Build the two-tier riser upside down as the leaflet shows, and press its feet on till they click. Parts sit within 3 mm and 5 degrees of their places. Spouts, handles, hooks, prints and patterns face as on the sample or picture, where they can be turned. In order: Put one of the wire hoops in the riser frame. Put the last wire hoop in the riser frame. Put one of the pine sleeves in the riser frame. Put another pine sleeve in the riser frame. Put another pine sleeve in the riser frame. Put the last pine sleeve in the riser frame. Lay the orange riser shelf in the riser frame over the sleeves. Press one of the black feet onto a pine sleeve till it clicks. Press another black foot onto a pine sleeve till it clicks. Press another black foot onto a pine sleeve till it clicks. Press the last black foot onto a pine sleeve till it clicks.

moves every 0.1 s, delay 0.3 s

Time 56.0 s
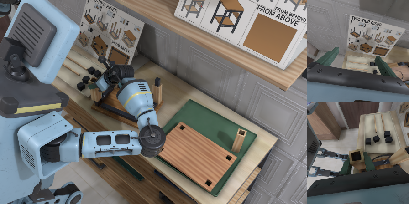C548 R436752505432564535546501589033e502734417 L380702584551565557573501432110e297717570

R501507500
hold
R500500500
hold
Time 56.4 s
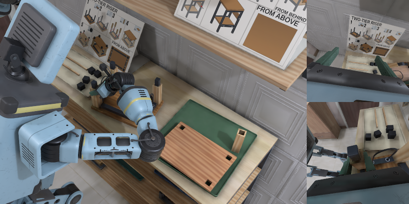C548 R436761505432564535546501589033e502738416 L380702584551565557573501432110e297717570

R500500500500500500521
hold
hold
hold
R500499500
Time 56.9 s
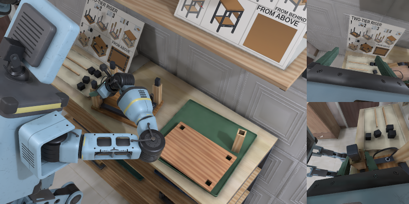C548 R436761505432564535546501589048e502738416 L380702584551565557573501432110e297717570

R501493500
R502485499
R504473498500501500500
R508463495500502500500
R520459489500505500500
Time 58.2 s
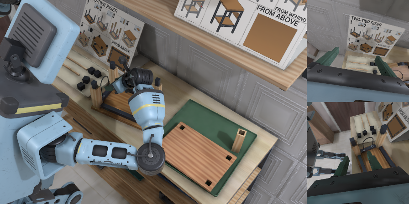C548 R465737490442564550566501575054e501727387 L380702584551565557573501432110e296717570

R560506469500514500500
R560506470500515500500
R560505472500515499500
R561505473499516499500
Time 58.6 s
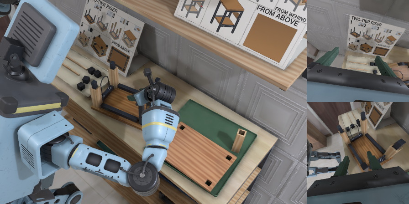C548 R488738478451564560578501563054e496726374 L380702584551565557573501432110e296717570

R563505474499518500500
R564505474500519500500
R563505475500519500500
R565506476500520500500
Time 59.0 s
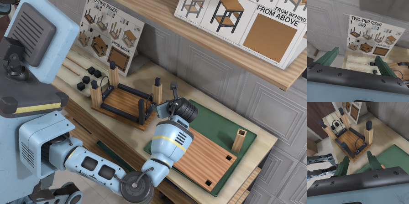C548 R518741465468564570591501541054e492725365 L380702584551565557573501432110e296717570

R566506477500521499500
R565506479500521499500e508500512
R565506479500521500500
R566506479500522499500
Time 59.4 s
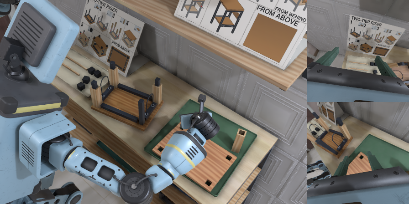C548 R542743455486564576599501517054e492725365 L380702584551565557573501432110e296717570

R564509481499522499500
R557511484499520500500
R547513490500518500500
R531513496500513499500
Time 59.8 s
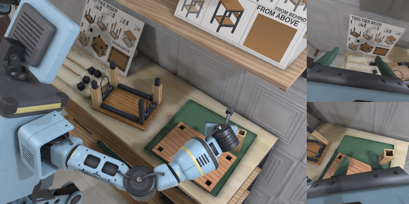C548 R574746445513564576598501482054e497726376 L380702584551565557573501432110e297717570

R517512501500507499500
R508508503500503499500
R503504503
hold
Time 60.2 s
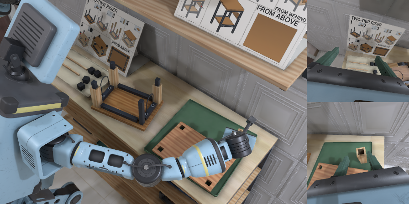C548 R590751441528564572592501462054e500727384 L380702584551565557573501432110e297717570

R500500501
hold
hold
hold
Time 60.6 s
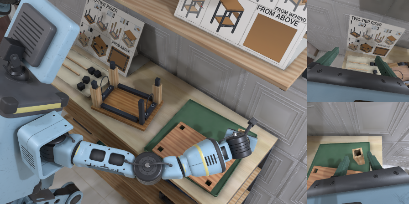C548 R592753442531564571591501460054e500728386 L380702584551565557573501432110e297717570

R500503502
R501507505
R503512508
R504516510499501500500
R504518511
R504517510
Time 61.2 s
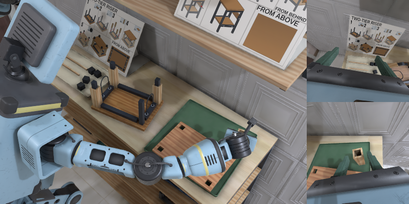C548 R592755442531564571591501460054e501728386 L380702584551565557573501432110e297717570

R504514508
R503509505
R501504503
hold
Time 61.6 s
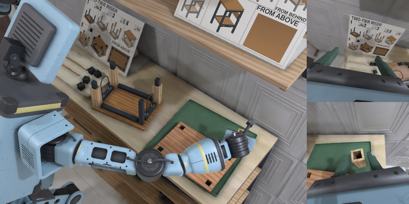C548 R594762447531564570591500459054e501731391 L380702584551565557573501432110e297717570

R500500500
R500500499500500500460
R500500500500500500460
R500500500500500500460
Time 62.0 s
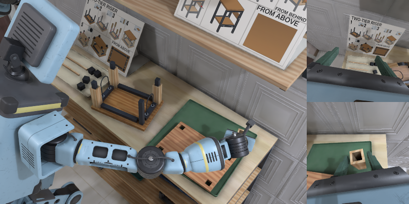C548 R595764448531564570591500459054e502731394 L380702584551565557573501432110e297717570

R500500500500500500466
hold
hold
hold
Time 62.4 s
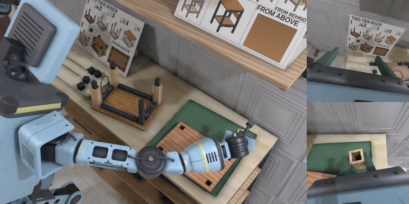C548 R595764448531564570591500459033e502731394 L380702584551565557573501432110e297717570

hold
R500495500
R500489500500499500500
R495483502500496500500
R488480505500493500500
R477476508500489500500
R465474512500484501500
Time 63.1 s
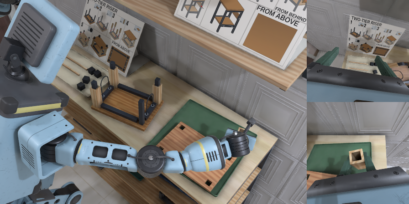C548 R594760449530564571592500461033e502730394 L380702584551565557573501432110e297717570

R453473516500480501500
R445473519501478500500e494493475
R442474519501477500500
R440475518500476501500
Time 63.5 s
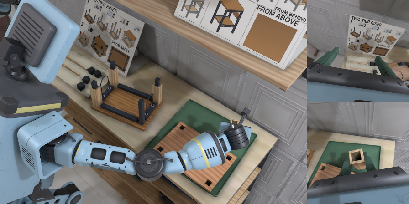C548 R583751452517564575598501478033e501728389 L380702584551565557573501432110e297717570

R440475519500476501500
R440475519500476501500
R440475519500476500500
R440475518500476500500
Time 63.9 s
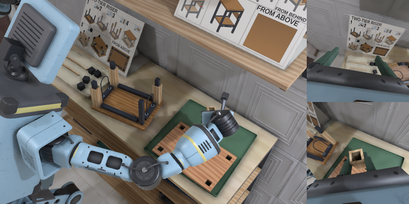C548 R555739461488564576599500515033e499725380 L380702584551565557573501432110e297717570

R441475518501477501500
R441475517500477501500
R441476517500476501500e505493516
R441476517500476501500
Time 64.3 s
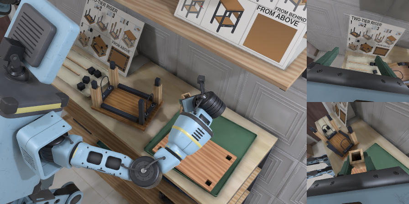C548 R532729467467565568590500544033e499724380 L380702584551565557573501432110e297717570

R443479516500477500500
R447483515500478500500
R457491512500480501500
R467498508500484501500
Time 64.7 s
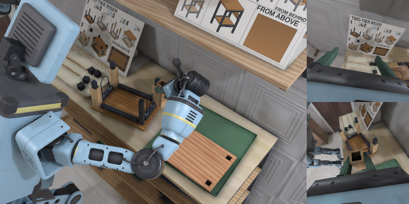C548 R507719473445565553570500572033e501722386 L380702584551565557573501432110e297717570

R481506504501490500500
R492511502501495500500
R498509500500498501500
R500505500
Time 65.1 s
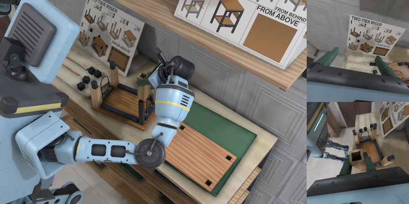C548 R490717478433565537548501588033e502721396 L380702585551565557573501432110e297717570

hold
R500500500
hold
hold
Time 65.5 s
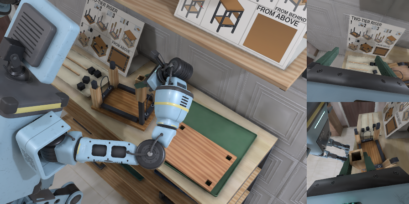C548 R489720478432564535546501589033e503723396 L380702584551565557573501432110e297717570

R500504500500500499500
R500508500
R500509499
R500510499e499502494
R500518500e498503490
R500527500
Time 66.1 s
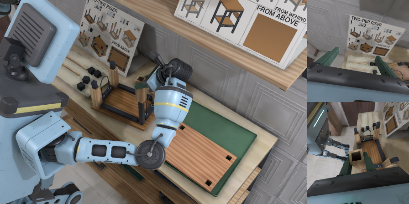C548 R489721478432565535546500589033e502723396 L380702584551565557573501432110e297717570

R501538500
R501547500
R500550500
R500549500
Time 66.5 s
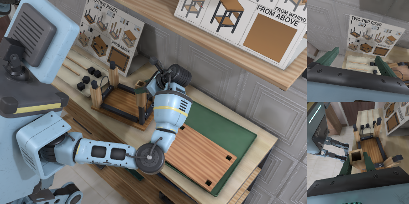C548 R489729478432565535546500589033e502725392 L380702584551565557573501432110e297717570

R500541500
R500532500
R500522500
R500514500
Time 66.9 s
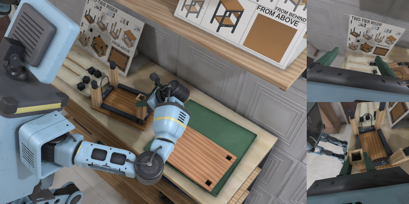C548 R489750478432564535546500589033e501732388 L380702584551565557573501432110e297717570

R500507500
hold
hold
R500500500500500500521
